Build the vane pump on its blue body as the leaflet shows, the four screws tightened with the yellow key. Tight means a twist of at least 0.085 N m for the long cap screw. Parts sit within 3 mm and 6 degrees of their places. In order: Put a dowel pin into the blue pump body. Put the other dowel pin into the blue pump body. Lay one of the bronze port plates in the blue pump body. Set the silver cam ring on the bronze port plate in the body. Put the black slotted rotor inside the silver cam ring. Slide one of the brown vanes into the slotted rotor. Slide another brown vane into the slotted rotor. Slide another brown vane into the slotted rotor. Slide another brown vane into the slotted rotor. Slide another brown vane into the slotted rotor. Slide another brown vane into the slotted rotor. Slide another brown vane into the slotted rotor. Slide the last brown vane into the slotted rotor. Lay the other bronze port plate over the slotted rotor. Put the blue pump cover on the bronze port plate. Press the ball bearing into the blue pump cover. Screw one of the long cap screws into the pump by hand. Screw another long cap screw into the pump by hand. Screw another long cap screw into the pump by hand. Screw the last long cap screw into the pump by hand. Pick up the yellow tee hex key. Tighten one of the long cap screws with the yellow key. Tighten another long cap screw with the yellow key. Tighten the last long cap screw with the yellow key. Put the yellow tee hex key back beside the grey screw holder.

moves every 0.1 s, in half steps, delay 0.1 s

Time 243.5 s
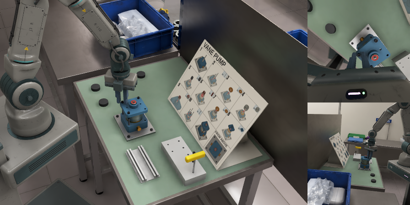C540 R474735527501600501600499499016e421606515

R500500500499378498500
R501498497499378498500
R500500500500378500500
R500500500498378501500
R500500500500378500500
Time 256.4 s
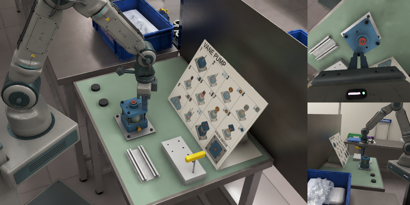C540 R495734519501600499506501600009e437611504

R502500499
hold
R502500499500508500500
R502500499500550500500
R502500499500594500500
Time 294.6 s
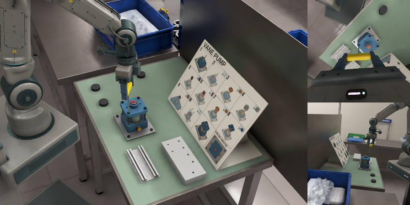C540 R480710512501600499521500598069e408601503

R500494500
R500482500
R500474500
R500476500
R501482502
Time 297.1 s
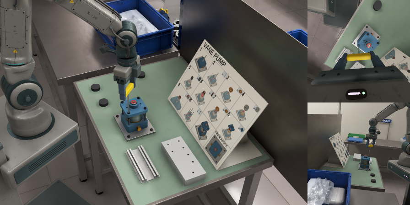C540 R480711512501600500555500583069e408602504

R502500499500614500500
R502500499500614500500
R502500499499614498500
R500500500499616498500
R502500499499616498500
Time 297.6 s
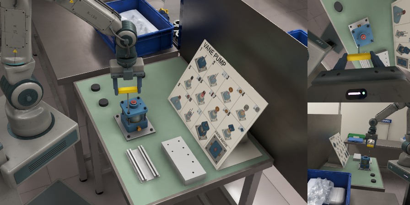C540 R480711512501600500600499494069e408602504

R502500499500614500500
R501500497499614498500
R502500499499616498500
R502500499499616498500
R501500497500616500500
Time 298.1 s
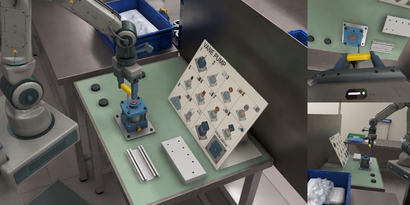C540 R480711513501600500554500416069e408602504

R501500497499610498500
R499500498499590498500
R499500498499568498500
R501500497500546500500
R502500499498528501500
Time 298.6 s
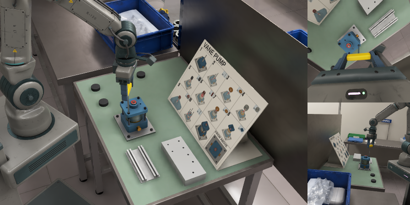C540 R480711512501600501475501403069e408602504

R502500499497522499500
R499500498499520498500
R501500497499520498500
R501500497498520501500
R502500499498520501500
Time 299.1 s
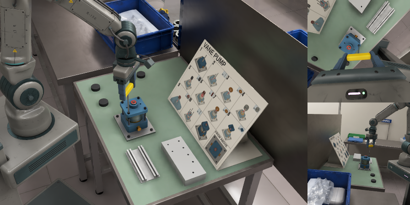C540 R480711512501600500460501408069e408602504

R499500498499520498500
R499500498499520498500
R500500500500494500500
hold
hold
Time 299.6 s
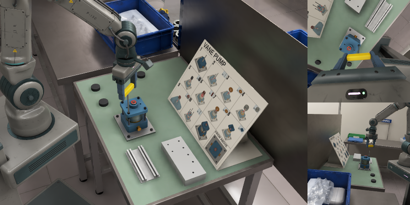C540 R480711512501600501455501411069e408602504

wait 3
R500498500
R500490500
R500482500500496500500
R500476500500476500500
R500474500500450500500
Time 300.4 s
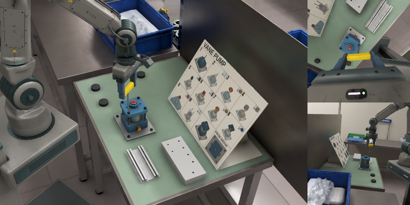C540 R480708512501600500458501409069e406601503

R501476502500422500500
R498480505498402501500
R496484511498394501500
R492490517500394500500
R491496519500394500500
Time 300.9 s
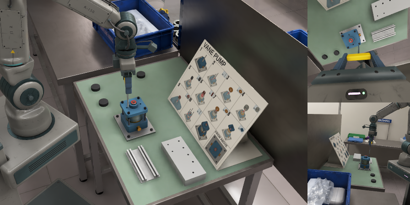C540 R480703514500600500536499407069e404601501

R491498519500394500500
R493498518500394500500
R493498518500392500500
R491500519500392500500
R491500519500394500500
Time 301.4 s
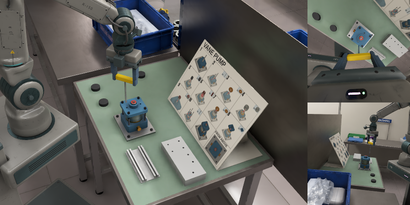C540 R477702519501600499597499478069e402601501

R493500518500394500500
R493500518500392500500
R491500519499392503500
R491500519499394503500
R493500518500398500500
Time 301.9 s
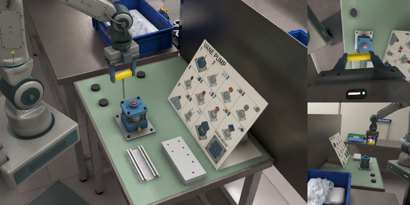C540 R475703524500600499573501568069e402601501

R494502516500408500500
R494502511500440500500
R495504509501472502500
R497502503500490500500
hold
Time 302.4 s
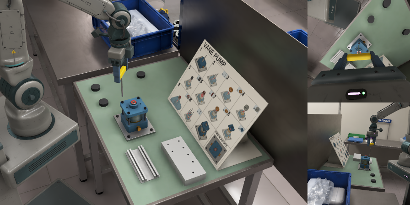C540 R474703528500600499525501597069e402601502

R500500500500500500500
hold
R502502499
R500514500500506500500
R500526500500510500500
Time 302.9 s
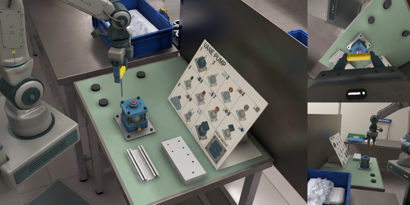C540 R474704528501600499524501597069e402601502

R501528502500510500500
R501524502500508500500
R498518501
R500514500
R500508500
